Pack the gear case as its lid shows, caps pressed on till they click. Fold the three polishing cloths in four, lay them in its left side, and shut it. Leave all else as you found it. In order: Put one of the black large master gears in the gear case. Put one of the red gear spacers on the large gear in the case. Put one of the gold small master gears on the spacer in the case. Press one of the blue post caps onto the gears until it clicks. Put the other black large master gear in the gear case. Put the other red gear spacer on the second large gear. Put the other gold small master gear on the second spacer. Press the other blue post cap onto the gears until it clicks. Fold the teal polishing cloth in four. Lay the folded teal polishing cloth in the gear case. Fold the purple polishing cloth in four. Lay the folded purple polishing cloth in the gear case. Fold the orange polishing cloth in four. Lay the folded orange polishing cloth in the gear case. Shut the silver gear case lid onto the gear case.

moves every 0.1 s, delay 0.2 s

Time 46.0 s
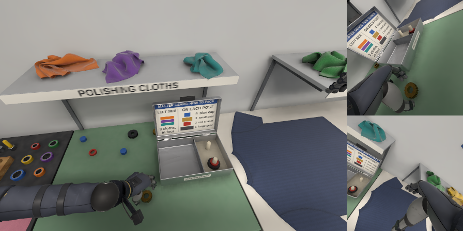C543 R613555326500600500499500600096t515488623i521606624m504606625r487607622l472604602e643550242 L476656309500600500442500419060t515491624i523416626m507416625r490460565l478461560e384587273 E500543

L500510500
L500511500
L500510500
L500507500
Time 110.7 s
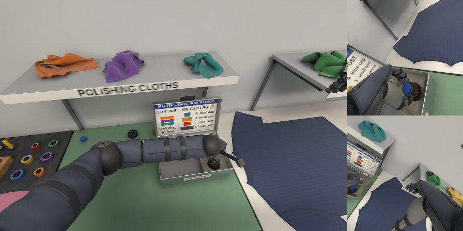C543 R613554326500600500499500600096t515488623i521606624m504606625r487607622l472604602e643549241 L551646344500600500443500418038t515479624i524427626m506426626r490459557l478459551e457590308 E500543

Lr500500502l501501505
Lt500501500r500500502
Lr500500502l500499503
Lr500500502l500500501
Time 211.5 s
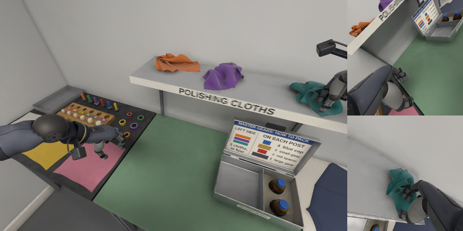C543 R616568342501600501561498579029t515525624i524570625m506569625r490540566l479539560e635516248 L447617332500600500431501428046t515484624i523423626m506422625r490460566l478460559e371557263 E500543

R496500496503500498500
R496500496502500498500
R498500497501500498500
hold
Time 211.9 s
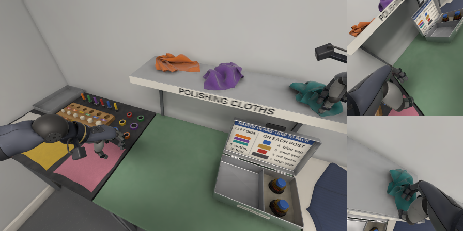C543 R615568341504600506561493579029t515525624i524569625m506569625r490540566l479539560e636518246 L447617332500600500431500428046t515484624i523423626m506422625r490460566l478460559e371557263 E500543

hold
R503501501
R506501502500499501500
R506501503
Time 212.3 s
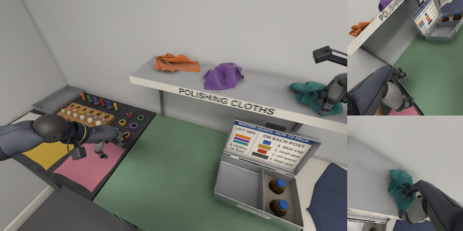C543 R614568340506600507561491579029t515525624i524569625m506569625r490540566l479539560e636518246 L447617332500600500431500428046t515484624i523423626m506422625r490460566l478460559e371557263 E500543

R505501503499499501500
R503502502
R501502501
R500503500
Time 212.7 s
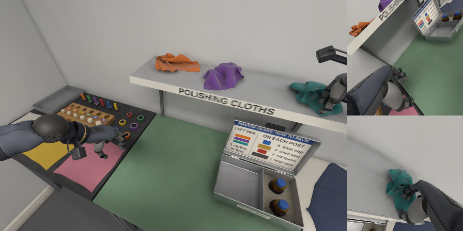C543 R616569341504600507561492579029t515525624i524569625m506569625r490540566l479539560e637519246 L447617332500600500431500428046t515484624i523423626m506422625r490460566l478460559e371557263 E500543

R500504499
R500506499
R500506500
hold
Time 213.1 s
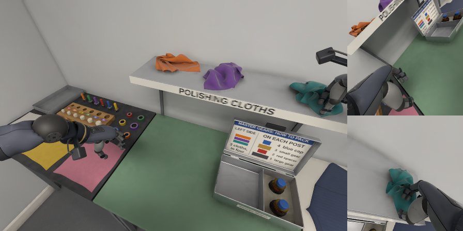C543 R617570341504600506560493580029t515525624i524569625m506569625r490540566l479539560e637520246 L447617332500600500431500428046t515484624i523423626m506422625r490460566l478460559e371557263 E500543

Rt501499501
hold
hold
Rt501502500i500496500m500496500
Rt501504500
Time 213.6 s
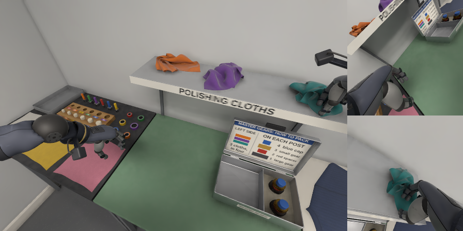C543 R617571341504600506560493580028t514526624i524569625m506569625r490540566l479539560e637520246 L448617332500600500431501428046t515484624i523423626m506422625r490460566l478460559e371557263 E500543

Rt501504500i500495500m500495500
Rt501499500i499500500m501500500
Rt501509498i499495499m500495499r500500499l500500499
Rt502519494i498490497m499491496r500500497l500500497
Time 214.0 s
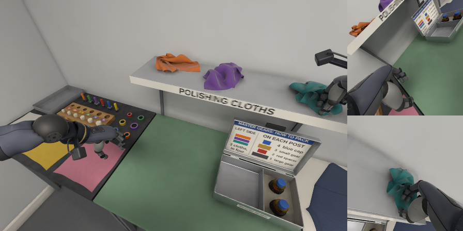C543 R617571341504600506560493580020t515530624i524564625m506564625r490540566l479539560e637520246 L448617332500600500431501428046t515484624i523423626m506422625r490460566l478460559e371557263 E500543

Rt503526491i498487496m499487495l501500497
Rt502518493i499490497r500500497
Rt501509497i500494499m500495499r500500497l501501498
Rt500505499i500496500m500497500l500500498
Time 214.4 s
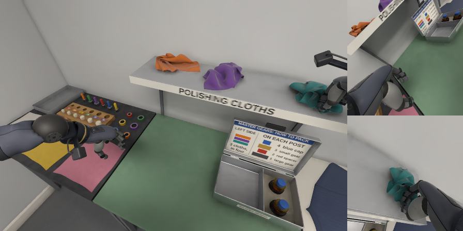C543 R617572341504600506560493580000t516542620i522557623m506557622r490540563l479539557e637520246 L447617332500600500431500428046t515484624i523423626m506422625r490460566l478460559e371557263 E500543

Rt500502500i500497500m500498500r500500497l500500498
Rt499500501i500498500m500499500r500500497l500500498
Rt500505499i500496499m500496499l500501498
Rt501514495i499491497m500492497r500501499
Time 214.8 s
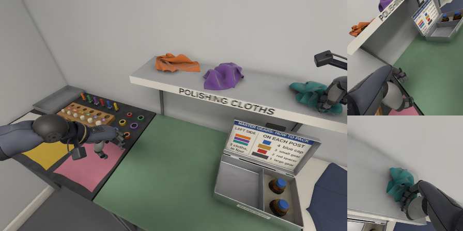C543 R617571341504600506560493580000t516541622i523557625m506557624r490540560l479540554e637520246 L447617332500600500431501428046t515484624i523423626m506422625r490460566l478460559e371557263 E500543

Rt502520491i498488495m499489495r499501499l500501499
Ri498487495m499489495l500501498
Rm499489495r500501498
Rt502521491
Rt501521490m499489494r500501499
R500500500i497486495r499502499
R500496500499499501500t501522490
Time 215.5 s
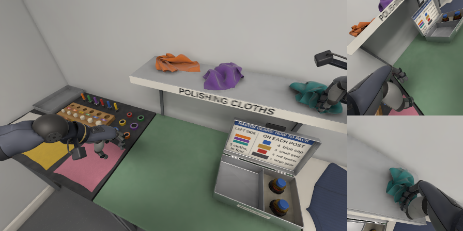C543 R617571341504600506560493580000t517542622i524557625m506555624r490542556l478541551e637520246 L447617332500600500431501428046t515484624i523423626m506422625r490460566l478460559e371557263 E500543

R499490500m500489495
R499484499499500501500
R498481497i497485494
R496481497498500501500t501523489m500489495
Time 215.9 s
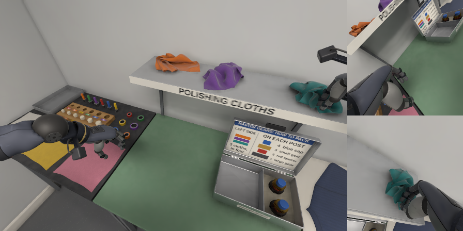C543 R617569341503600505560494580000t517541623i524557626m505554624r489543556l478542551e637520245 L447617332500600500431500428046t515484624i523423626m506422625r490460566l478460559e371557262 E500543

R495483497498499501500i496485494
R495484497499498501500m500489494
R494484497499496501500t501524489
R493484495499496500500i497484494
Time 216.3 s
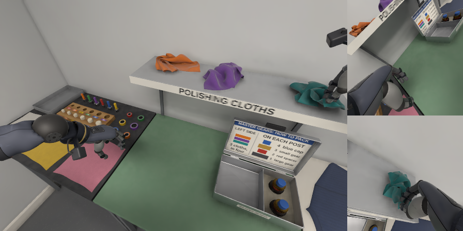C543 R615561340502600503559497581000t517541623i524557626m506553624r489543556l478542551e635516245 L447617332500600500431501428046t515484624i523423626m506422625r490460566l478460559e371557263 E500543

R491485494499496500500
R489485494499496501500
R488486494499496501500
R488488494499496501500i498484493
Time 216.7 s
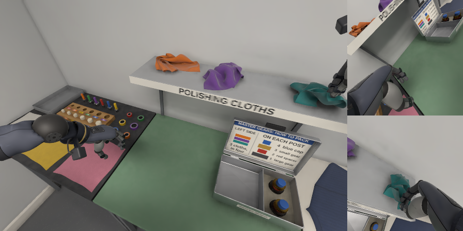C543 R612555338501600502555498584000t517541623i523557626m508552624r489543556l478542551e634514243 L447617332500600500431500428046t515484624i523423626m506422625r490460566l478460559e371557263 E500543

R490491494499497501500t502525488
R495495497
hold
hold
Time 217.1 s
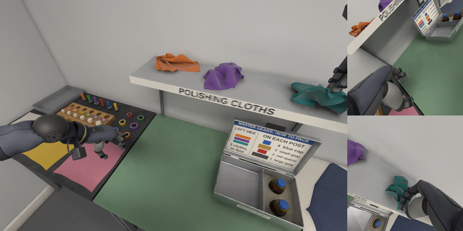C543 R607549335500600500550500587000t517541623i524556626m508553624r489543556l478542551e633512242 L447617332500600500431500428046t515484624i523423626m506422625r490460566l478460559e371557263 E500543

hold
hold
hold
R494496498500497500500
R487491496500495500500
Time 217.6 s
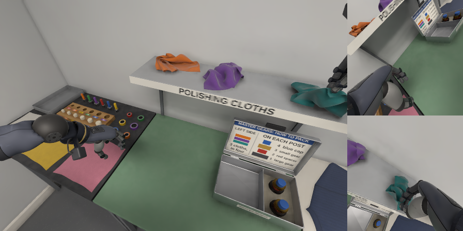C543 R607549335500600500550500587000t517541623i524556626m508553624r489543556l478542551e633512242 L447617332500600500431500428046t515484624i523423626m506422625r490460566l478460559e371557263 E500543

R481488494500493500500
R478486493500491500500
R477487493500490500500
R476488494500490500500
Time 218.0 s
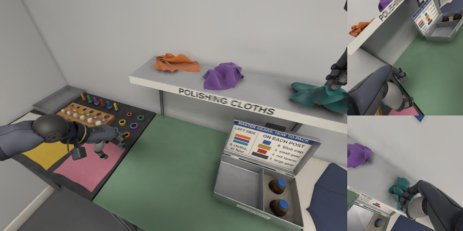C543 R602546333500600500544500590000t518541623i524556626m508553624r489543556l478542551e632510242 L447617332500600500431500428046t515484624i523423626m506422625r490460566l478460559e371557263 E500543

R476490495500491500500
R476492495500491500500
R475495495500490500500
R475497495500490501500
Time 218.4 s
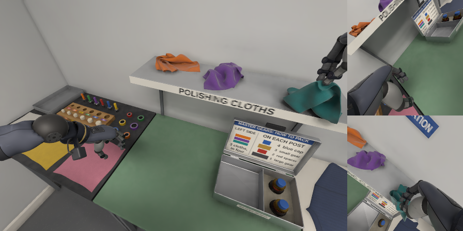C543 R593541331500600500532500595000t518541623i524556626m508552624r489543556l478542551e630507242 L447617332500600500431500428046t515484624i523423626m506422625r490460566l478460559e371557263 E500543

R475499495500490501500
R474500495500490500500
R473501496500490500500
R473502496500490500500
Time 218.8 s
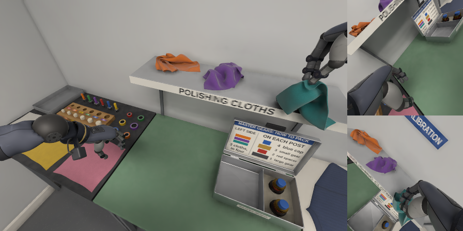C543 R581539328500600500516500599000t518541623i524556626m508552624r489543556l478542551e629504242 L447617332500600500431500428046t515484624i523423626m506422625r490460566l478460559e371557263 E500543

R472502496500490501500
R472502497500490501500
R473502497500490500500
R473502498500490500500
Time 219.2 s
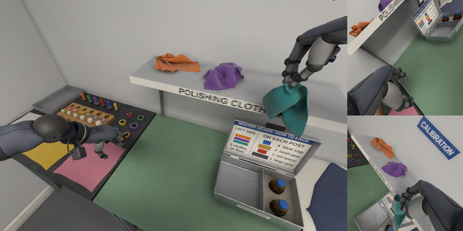C543 R570540327500600500502500600000t518541623i524556626m508552624r489543556l478542551e626501245 L447617332500600500431500428046t515484624i523423626m506422625r490460566l478460559e371557263 E500543

R473503500500490501500
R474503502500490501500
R476503504500491500500
R477503505500492500500
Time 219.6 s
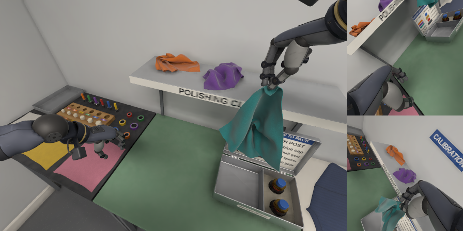C543 R557541326500600500485500599000t518541623i524556626m508552624r489543556l478542551e622497249 L447617332500600500431500428046t515484624i523423626m506422625r490460566l478460559e371557263 E500543

R477505505500493501500e491496516
R477507505500494501500
R478508506500494500500
R478508506500493500500
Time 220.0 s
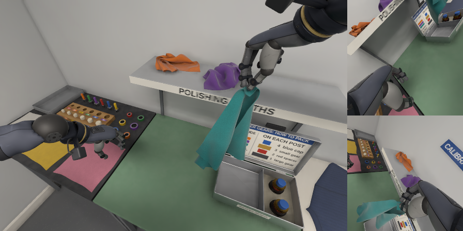C543 R546543328500600500473500596000t518541623i524556626m508552624r489543556l478542551e617494255 L447617332500600500431500428046t515484624i523423626m506422625r490460566l478460559e371557263 E500543

R477510506500493501500t501520490i498490496m498490495e491500520
R478512506500494501500e494505524
R479513506500494500500e494507525
R479514506500494500500i496488495e493508526
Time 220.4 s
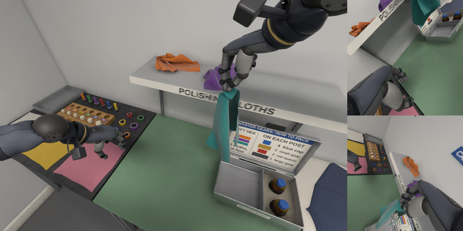C543 R536547330500600500463500593000t518545622i524552624m507552624r489543556l478542551e612492262 L448617332500600500431501428046t515484624i523423626m506422625r490460566l478460559e371557263 E500543

R478515507500494501500e493510527
R478516507501494501500e493512527
R478517507501494500500e493515528
R479517507500494500500e491514526
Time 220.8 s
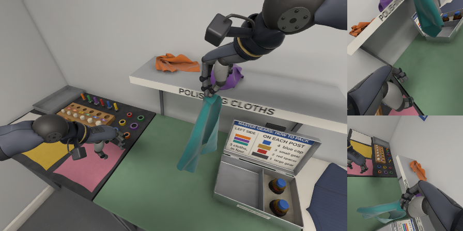C543 R526553333500600499455501589000t518545622i523553625m507552624r489543556l478542551e609495274 L447617332500600500431500428046t515484624i523423626m506422625r490460566l478460559e371557263 E500543

R481517507500494500500
R482516506500494501500
R485513505500495501500i498487494e492510517
R488511504500497500500e497519520
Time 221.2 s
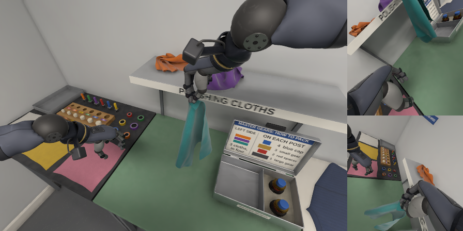C543 R518559335500600500448500585000t518545622i523553625m507551624r489543556l478542551e604500285 L447617332500600500431500428046t515484624i523423626m506422625r490460566l478460559e371557263 E500543

R491510504501497500500e499522519
R493507504e500519515
R496503502t500521490e500511509
hold
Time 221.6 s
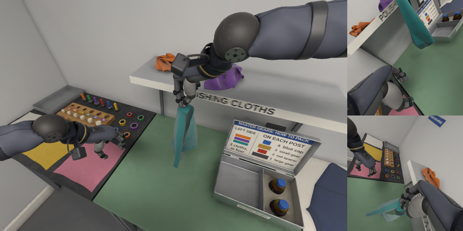C543 R511566338500600500442500581000t518545622i525552625m507551624r489543556l478542551e602507293 L447617332500600500431501428046t515484624i523423626m506422625r490460566l478460559e371557263 E500543

hold
Rm498489495
hold
Rm499489494
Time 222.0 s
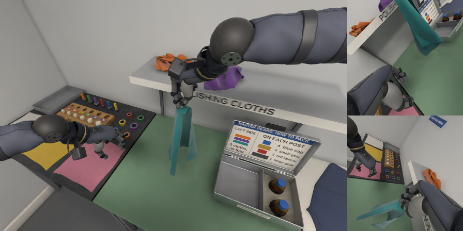C543 R510567338500600500441500581000t518546622i525552625m507552624r489543556l478542551e602510295 L447617332500600500431501428046t515484624i523423626m506422625r490460566l478460559e371557263 E500543

hold
hold
hold
hold
